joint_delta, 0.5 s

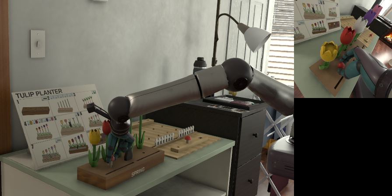R joints -61 68 -29 46 -13 73 125, 585 415 82, 24 10 -97, 39 -92 0, 20, tips 15 28 124, 24 63 126, 5 63 125, -10 43 56, -22 41 51. Torso joints 613. Base. Camera -197 1248 495, 60 -78 -17, -79 -61 5

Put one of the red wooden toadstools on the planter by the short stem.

R501508501499501494504485t502518495i498489497m501493497r500500500l500500500 B500500500
